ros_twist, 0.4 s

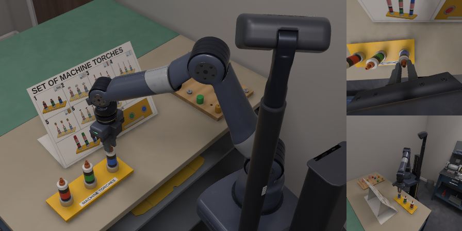R 410 336 130, 1 1 -100, 44 -90 0, 18. Base. Camera -514 693 1147, 62 -40 -67, -54 -84 0

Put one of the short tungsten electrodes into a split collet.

twist: {linear: {x: 0.004, y: -0.004, z: 0.024}, angular: {x: 0.00, y: 0.00, z: 0.00}}
gripper: {position: 0.021}
cmd_vel: {linear: {x: 0.000, y: 0.000}, angular: {z: 0.000}}
